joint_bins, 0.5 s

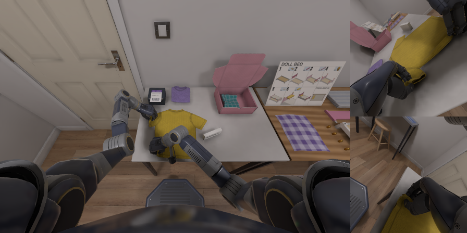R joints 1 10 -45 87 35 -69 -50, 319 97 794, 0 -1 -100, 1 100 -1, 4, tips 16 41 121, 20 60 125, 4 60 124, -12 58 122, -28 60 109. L joints 4 43 14 39 29 -91 -107, 546 166 793, 0 -6 -100, 0 100 -6, 5, tips 16 -39 122, 20 -57 123, 4 -61 123, -13 -59 122, -28 -61 109. Torso joints 637. Base. Head 0 56. Camera 102 1 1487, 56 0 -83, 0 -100 0

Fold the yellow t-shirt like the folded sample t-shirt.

131 125 129 131 127 126 124 1 130 142 122 128 119 125 128 122 126 128 127 128 128 127 128 126 127 128 130 129 128 130 0 130 111 120 128 137 125 128 134 126 128 129 128 128 129 128 128 128 128 128 128 128
